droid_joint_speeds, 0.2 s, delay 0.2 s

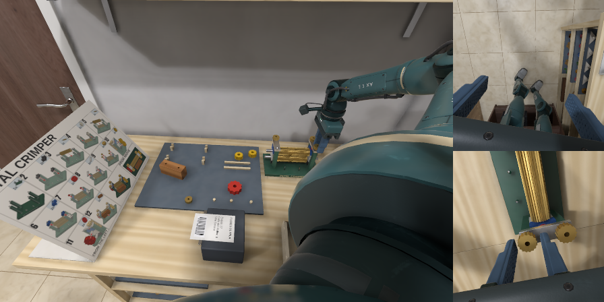R joints -2 102 -36 72 -63 58 -74, 288 -678 130, 0 0 -100, 70 -71 0, 33. L joints 101 77 -87 121 -81 100 -105, 360 329 298, 0 0 -100, 49 -87 0, 110. Torso joints 507. Base. Head -42 41. Camera 92 -56 593, 56 -51 -66, -67 -74 0

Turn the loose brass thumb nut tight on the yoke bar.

[0.06, -0.01, -0.02, 0.01, -0.04, 0.04, -0.67, 0.98, 0.00, 0.02, 0.00, 0.01, 0.00, 0.00, 0.00, 0.00, 0.000, 0.000, 0.000, 0.00, 0.00, 0.00]
